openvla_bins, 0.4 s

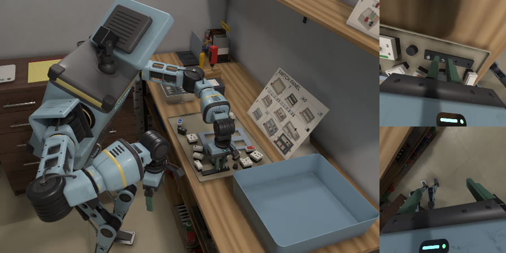R -113 223 1103, -4 81 59, -21 57 -79, 110. L 132 172 1460, -3 81 59, -94 17 -29, 19. Base. Camera 1027, 4 -81 -59

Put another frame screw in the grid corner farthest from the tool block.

128 128 128 128 128 128 255 128 131 131 128 128 129 44 128 128 128
